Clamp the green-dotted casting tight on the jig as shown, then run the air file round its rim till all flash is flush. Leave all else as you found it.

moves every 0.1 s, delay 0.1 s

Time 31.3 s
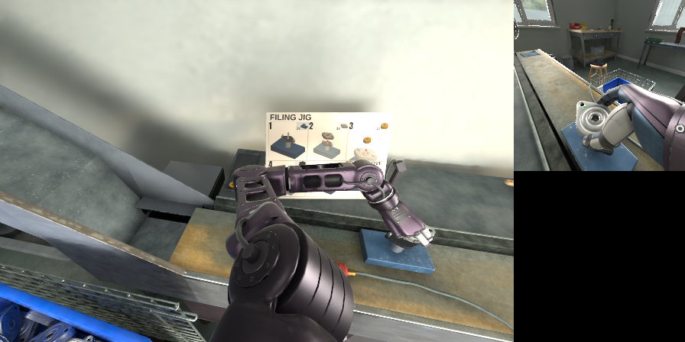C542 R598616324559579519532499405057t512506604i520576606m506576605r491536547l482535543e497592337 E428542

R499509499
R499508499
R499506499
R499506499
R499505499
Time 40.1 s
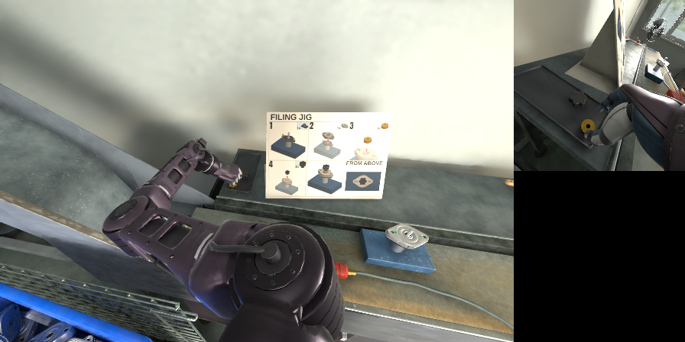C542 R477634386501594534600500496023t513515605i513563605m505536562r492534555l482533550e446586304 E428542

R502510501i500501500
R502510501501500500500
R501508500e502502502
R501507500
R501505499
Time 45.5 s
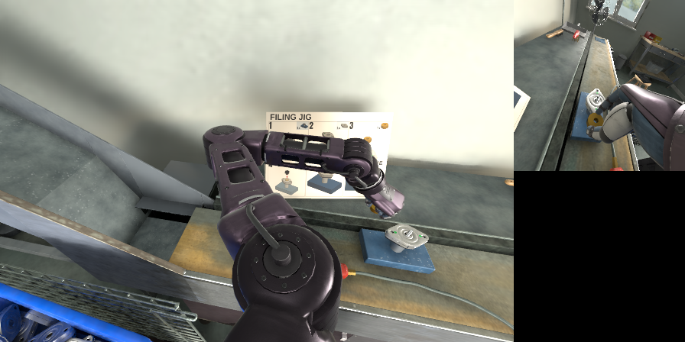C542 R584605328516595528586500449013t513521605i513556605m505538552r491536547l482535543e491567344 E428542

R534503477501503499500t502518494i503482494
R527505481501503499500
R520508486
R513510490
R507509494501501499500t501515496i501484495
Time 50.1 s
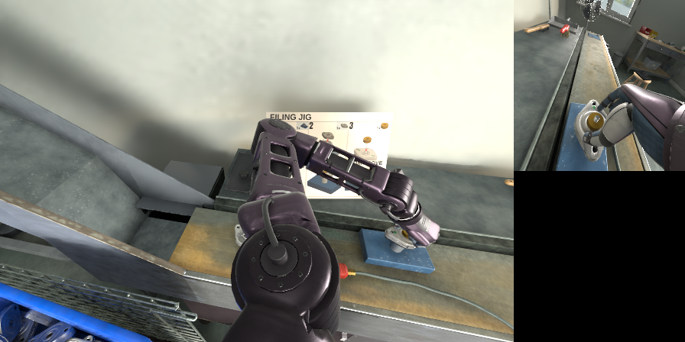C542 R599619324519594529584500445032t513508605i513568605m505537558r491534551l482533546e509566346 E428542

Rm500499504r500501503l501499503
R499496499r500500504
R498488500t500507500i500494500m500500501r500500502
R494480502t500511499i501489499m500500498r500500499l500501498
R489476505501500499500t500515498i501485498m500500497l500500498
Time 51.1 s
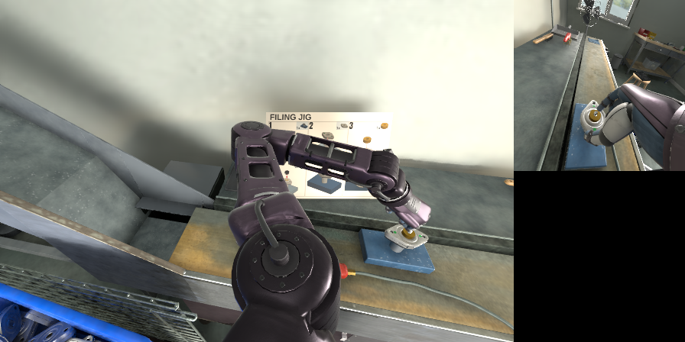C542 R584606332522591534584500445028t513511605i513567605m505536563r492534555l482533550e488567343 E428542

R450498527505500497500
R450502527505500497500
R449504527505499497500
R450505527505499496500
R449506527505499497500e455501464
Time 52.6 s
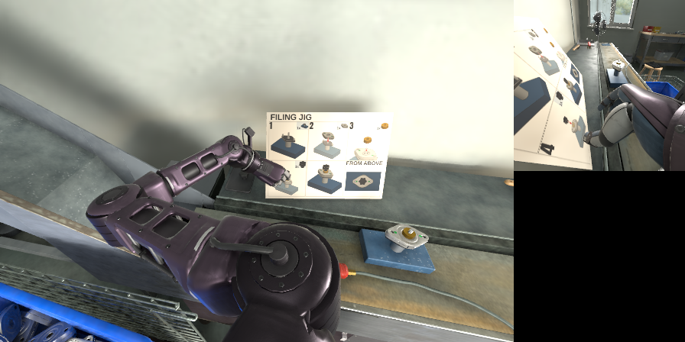C542 R512614372530580552587500450029t513511605i513568605m505536563r492534555l482533550e442577303 E428542

R453510528501496500500e503505503
R454511527500496501500
R457512525500497501500
R463513522500497501500
R470514517500497501500
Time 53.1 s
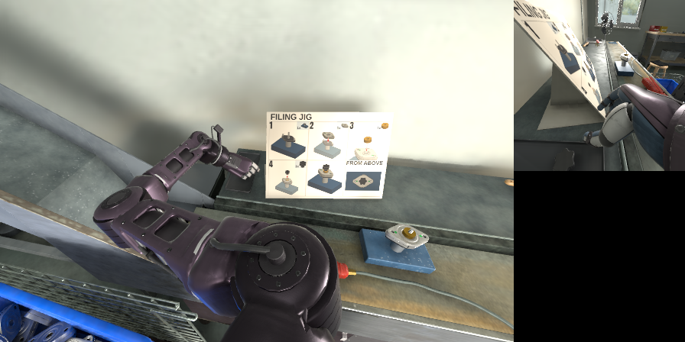C542 R487620386528580553589499455029t513511605i513568605m505536563r492534555l482533550e445580306 E428542

R478514513
R484514509500498501500
R490514506
R495511503e505502505
hold
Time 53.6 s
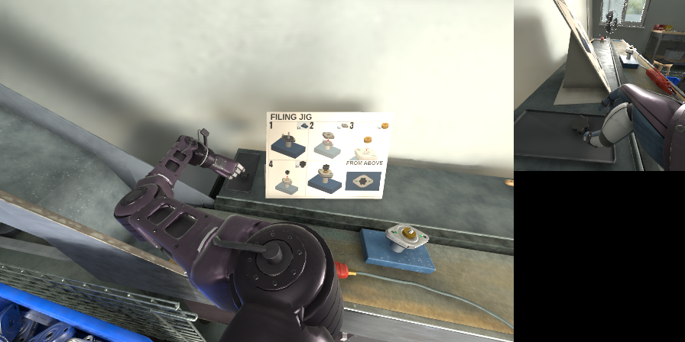C542 R480627391526580554590499457029t513511605i513568605m505536563r492534555l482533550e449583310 E428542

R500501499
hold
hold
R500499499
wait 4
R502499499
hold
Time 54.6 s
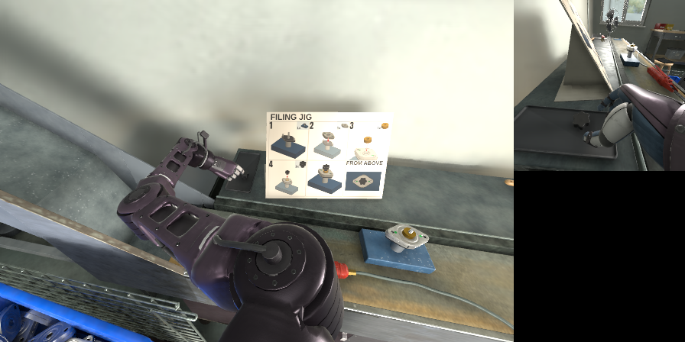C542 R480628391525580554590500457029t513511605i513568605m505536563r492534555l482533550e449583310 E428542

hold
hold
R505502503t500497500i500503500
R510505507
R513508511
R513510511501499500500
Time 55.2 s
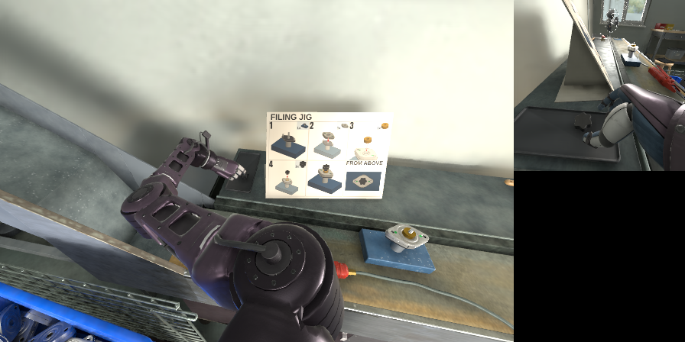C542 R482629393525580554590500457032t513509605i513570605m505536563r492534555l482533550e452584313 E428542

R512513509
R509514507
R506512504
R503510502
R502507500
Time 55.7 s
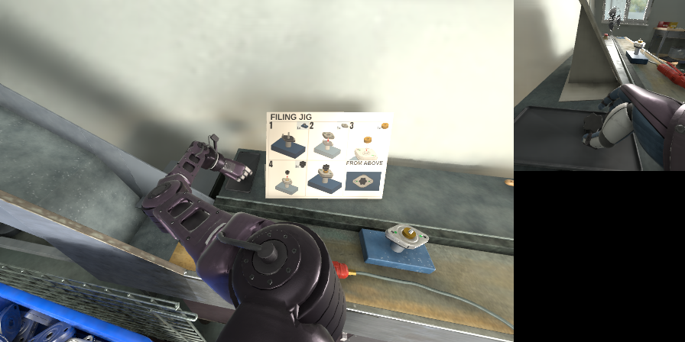C542 R486635398525580555591500458033t513508605i513570605m505536563r492534555l482533550e457588317 E428542

R501505499
R500503499
hold
hold
hold
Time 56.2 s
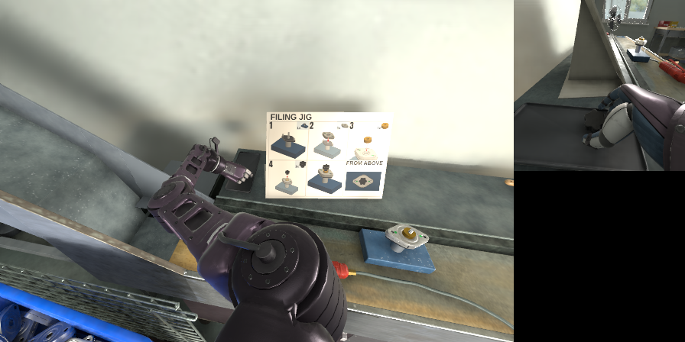C542 R486638398525580555591500458033t513508605i513570605m505536563r492534555l482533550e458588318 E428542

hold
R502490498500499500500
R503482496500498500500e489490494
R506477493500494500500
R510479488500489500500
R515485484500484500500
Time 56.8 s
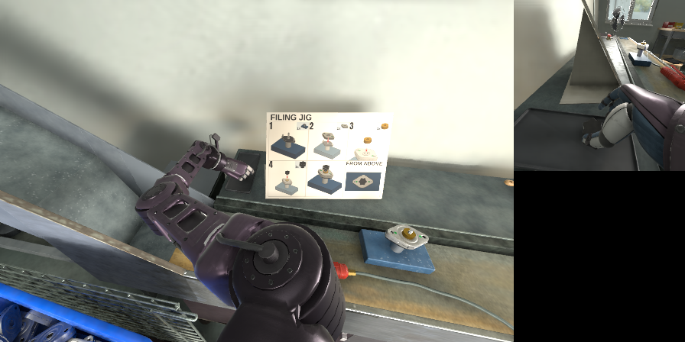C542 R489630395519580557595501468033t513508605i513570605m505536563r492534555l482533550e451585312 E428542

R518493482500482500500
R517506483501483499500
R514515485501486499500e492502486
R509519490500491499500
R505516494
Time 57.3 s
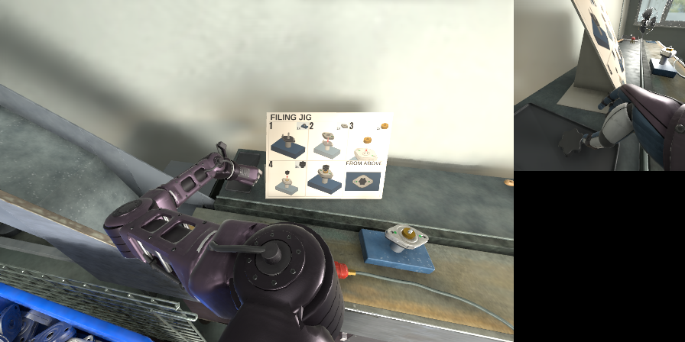C542 R495635389505580560600500491033t513508605i513570605m505536563r492534555l482533550e445585303 E428542

R502511498500499500500
R501508499
R500504499
hold
hold
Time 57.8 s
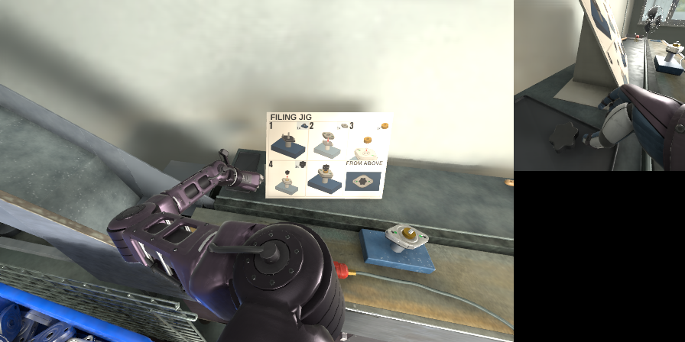C542 R495638389505580560600500491033t513508605i513570605m505536563r492534555l482533550e446587302 E428542

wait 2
R501491499500501500500
R502483498500503500500
R504478497500508500500
R506479496500513500500
R508485496499517500500
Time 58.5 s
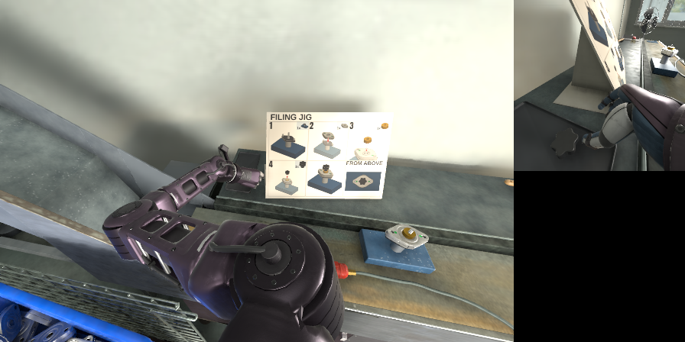C542 R496632388509580559599500485033t513508605i513570605m505536563r492534555l482533550e445585303 E428542

R509491495499519500500
R510497495499520500500
R510502494500520500500e511501517
R509509495500519500500
R508516495500516500500
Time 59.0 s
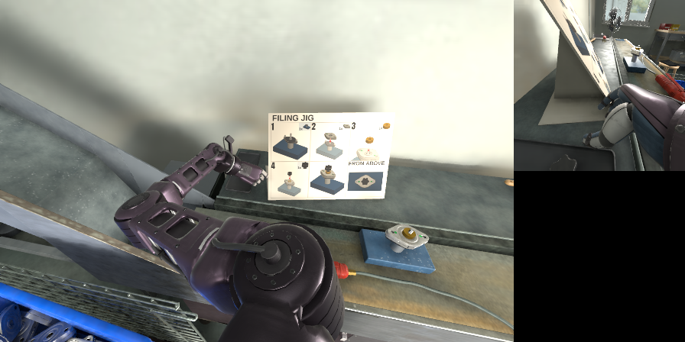C542 R501630386528581552589500453033t513508605i513570605m505536563r492534555l482533550e450585310 E428542

R506518497499510500500i499502500
R503516498499505500500
R501511499
R501508499
Ri501499500
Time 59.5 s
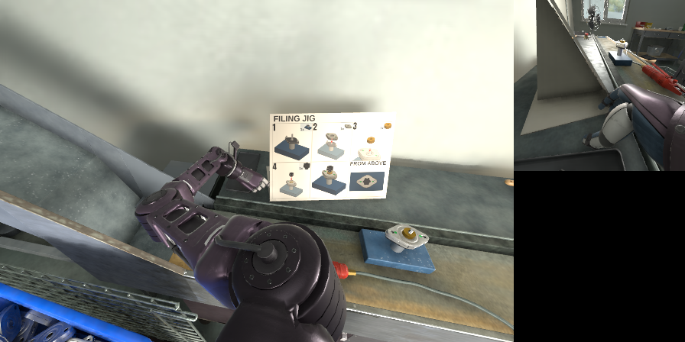C542 R503637385534581548582499442034t513508605i512571605m505536563r492534555l482533550e454589313 E428542

R500501499
hold
hold
hold
R495498500
R490495501
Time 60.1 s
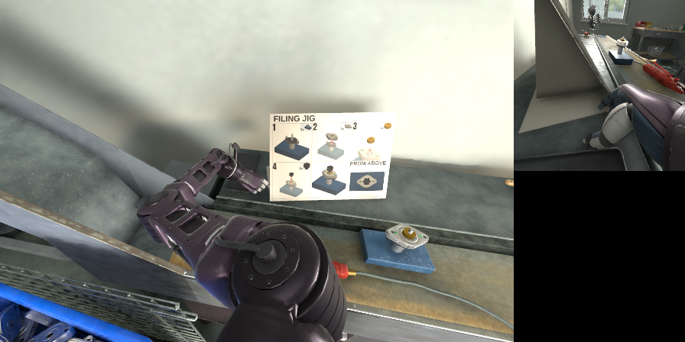C542 R503638385534581548582499442033t513508605i513571605m505536563r492534555l482533550e454589313 E428542

R486492503501499500500
R485489504501498500500
R484485507500496500500
R482482512500493500500e495486503
R479485519500491500500
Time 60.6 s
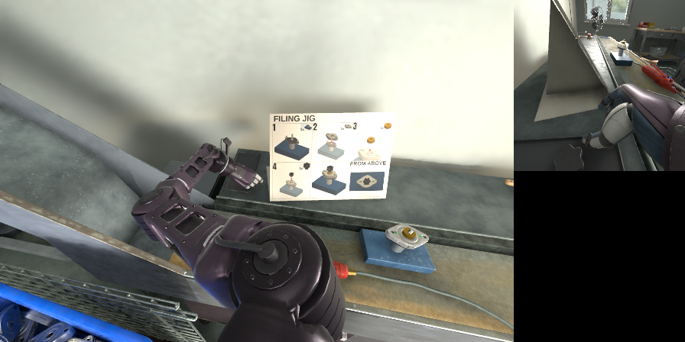C542 R495632389532581550585499447033t513508605i513571605m505536563r492534555l482533550e452585313 E428542

R477493524501491500500
R481505521501492500500
R488514515501495500500
R494516507501497500500
R498513503
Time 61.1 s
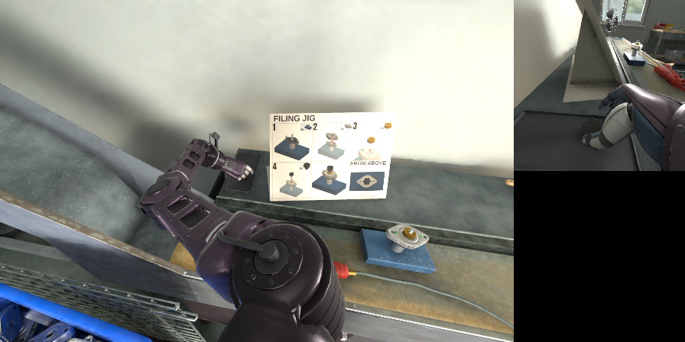C542 R487634397527580553590499456033t513508605i513571605m505536563r492534555l482533550e457586318 E428542

R499510500500499501500
R500507499
hold
hold
hold
